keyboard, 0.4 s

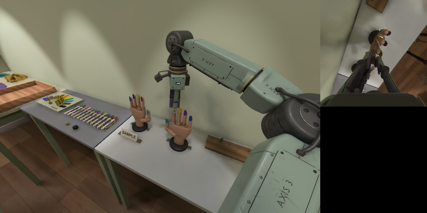R 64 288 456, 0 100 0, -1 0 -100, 15. Base. Camera 1319, 0 54 84, 100 0 0

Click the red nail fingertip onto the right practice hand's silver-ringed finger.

> f16 x14
